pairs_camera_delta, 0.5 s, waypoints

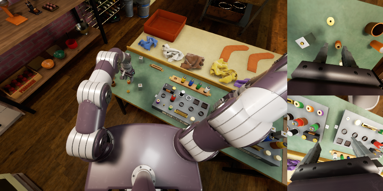R 454 65 672, 1 46 89, -100 0 1, 94. L -117 -130 956, 0 47 88, -87 -43 23, 44. Base. Head 0 62. Camera 863, 0 -47 -88

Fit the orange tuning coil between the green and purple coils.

R: position x=+0 y=+0 z=+0 rotation rx=-0.1 ry=+0.0 rz=+0.0 | L: position x=-9 y=-6 z=+8 rotation rx=+0.4 ry=-0.2 rz=+0.1 | base forward=+0 left=+0 turn_left=+0.0 | head pan=-0.1 tilt=+0.0
